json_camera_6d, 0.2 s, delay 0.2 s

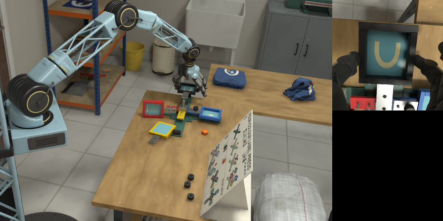R 121 -127 2191, 0 68 74, 98 14 -12, 93, tips 0 -61 176, 30 97 176, 0 55 178, -30 99 175. Base. Camera 1117, 7 -85 -52
{"arm": {"position": [0.121, -0.127, 2.191], "rotation": [0.181, -0.724, 0.666, 0.983, 0.136, -0.120], "gripper": 0.093, "thumb": [0.000, -0.061, 0.176], "index": [0.030, 0.097, 0.176], "middle": [0.000, 0.055, 0.178], "ring": [-0.030, 0.099, 0.175]}, "base": [0.000, 0.000, 0.000]}

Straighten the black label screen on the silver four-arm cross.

{"arm": {"position": [0.120, -0.110, 2.201], "rotation": [0.182, -0.746, 0.641, 0.983, 0.136, -0.120], "gripper": 0.078, "thumb": [0.000, -0.023, 0.171], "index": [0.030, 0.095, 0.177], "middle": [0.000, 0.002, 0.164], "ring": [-0.030, 0.096, 0.176]}, "base": [0.000, 0.000, 0.000]}
